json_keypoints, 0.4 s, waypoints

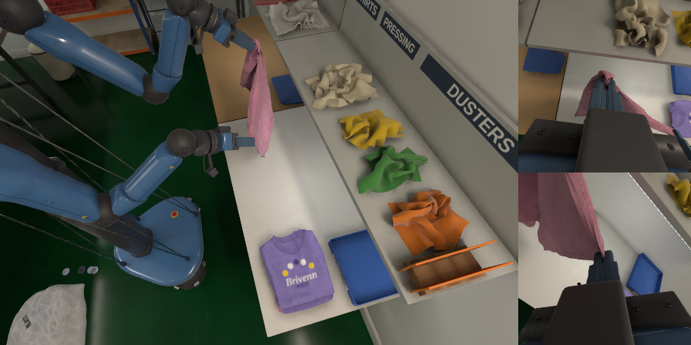R 603 -81 371, 84 21 -50, 53 -56 64, 3. L 659 151 547, 75 1 -66, -1 -100 -3, 4. Base. Camera 547 -572 1002, 8 51 -86, 98 -21 -3
{"right": {"points": [502.3, -106.8, 430.9, 596.9, -74.8, 363.4, 608.8, -87.5, 377.8]}, "left": {"points": [569.3, 149.2, 626.6, 659.3, 139.0, 547.0, 659.5, 162.7, 547.7]}, "base": [0.0, 0.0, 0.000]}

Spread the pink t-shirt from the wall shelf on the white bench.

{"right": {"points": [502.3, -111.0, 463.7, 597.3, -87.5, 393.5, 608.0, -96.7, 407.7]}, "left": {"points": [562.9, 160.9, 625.3, 652.4, 152.5, 545.2, 656.2, 171.5, 549.9]}, "base": [0.5, 0.1, 0.000]}
